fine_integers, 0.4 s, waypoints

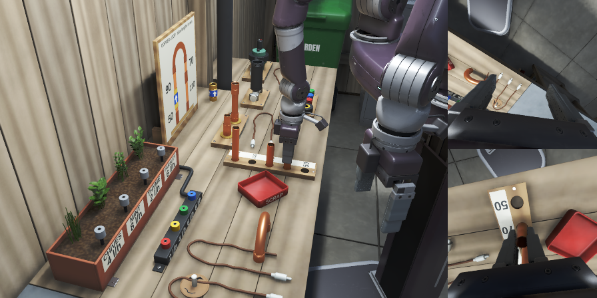R 300 -104 57, -1 0 -100, 40 92 -1, 20. L 301 381 288, 1 0 -100, 0 100 0, 94. Base. Camera 628 869 744, -12 -83 -55, -99 14 0
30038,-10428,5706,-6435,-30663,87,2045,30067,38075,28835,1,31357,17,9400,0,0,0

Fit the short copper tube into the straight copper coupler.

30212,-11024,9650,-6446,-30670,115,34,30082,38038,28839,2,31359,27,9400,-2,8,0
